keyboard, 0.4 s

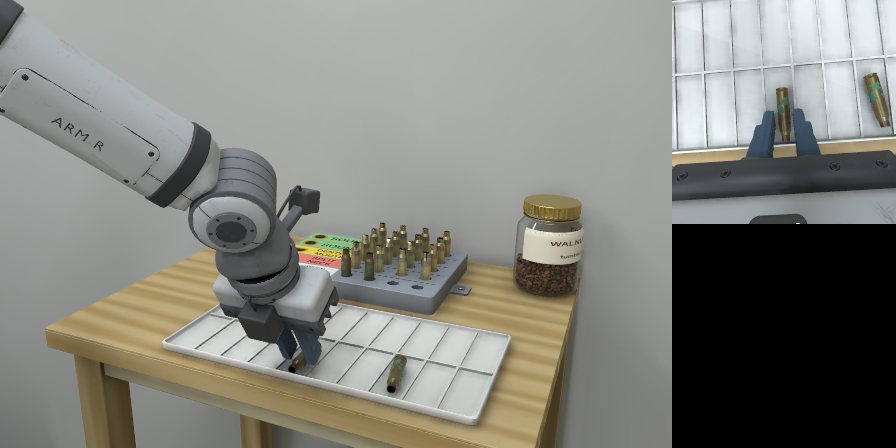R -40 328 615, 21 87 45, 91 0 -42, 19. Camera 355, 0 29 96, 100 0 0

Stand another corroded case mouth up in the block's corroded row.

> f2 x10
